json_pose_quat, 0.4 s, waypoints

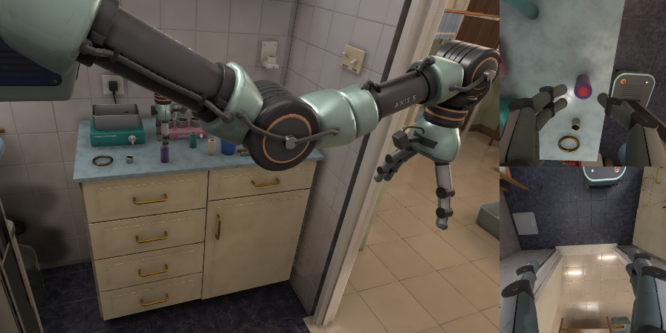R 657 -237 323, 0 0 -100, 0 100 0, 126, tips 0 -75 146, 12 74 147, -12 74 147. L 321 528 85, 0 0 -100, 0 -100 0, 44, tips 0 31 145, 12 -31 146, -12 -31 146. Camera 159 -607 648, 36 79 -49, 93 -35 11
{"right": {"position": [0.657, -0.237, 0.323], "rotation": [0.001, 0.000, -1.000, 0.001], "gripper": 0.126, "thumb": [0.000, -0.075, 0.146], "index": [0.012, 0.074, 0.147], "middle": [-0.012, 0.074, 0.147]}, "left": {"position": [0.321, 0.528, 0.085], "rotation": [0.001, 1.000, 0.001, -0.002], "gripper": 0.044, "thumb": [0.000, 0.031, 0.145], "index": [0.012, -0.031, 0.146], "middle": [-0.012, -0.031, 0.146]}}

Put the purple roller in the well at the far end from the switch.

{"right": {"position": [0.657, -0.237, 0.324]}, "left": {"position": [0.322, 0.526, 0.059], "rotation": [0.001, 1.000, 0.000, -0.001], "gripper": 0.039, "thumb": [0.000, 0.026, 0.145], "index": [0.012, -0.026, 0.146], "middle": [-0.012, -0.026, 0.146]}}
